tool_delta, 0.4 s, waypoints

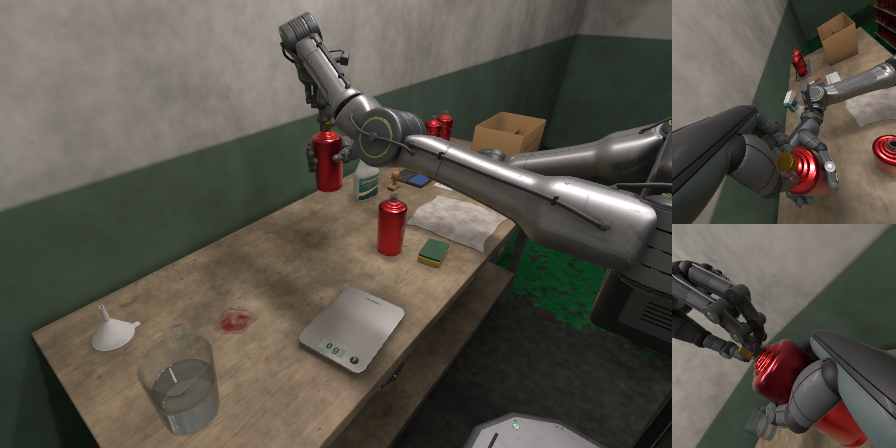R -34 388 976, -30 -1 -95, -95 0 30, 47, tips 19 19 147, 24 89 148, 4 78 149, -15 82 144, -33 97 130. L -26 304 1009, 0 100 0, -28 0 -96, 26, tips 17 -31 149, 29 -74 149, 8 -75 150, -12 -48 78, -26 -47 71. Camera 677, 0 53 85, 100 0 0

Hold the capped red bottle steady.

R501506500478499500486t500519499i500491499m501489495r500496499l500499500 L501501500500499439481t504473492i498514496m499510495r500500495l501499496
